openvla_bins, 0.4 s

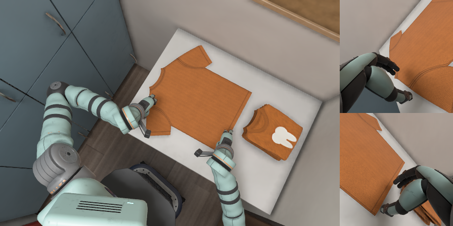R 198 112 1059, 0 23 97, 50 -84 20, 51, tips 13 7 105, 18 71 106, 3 71 105. L -80 -14 1068, 0 22 97, -50 84 -19, 51, tips 13 -7 105, 18 -71 106, 4 -71 105. Base. Camera 1146, 0 -23 -97

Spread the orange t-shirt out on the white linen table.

128 132 141 128 128 128 123 128 129 128 128 126 128 128 126 128 130 148 139 128 128 128 119 128 127 128 128 129 128 128 129 128 128 128 128
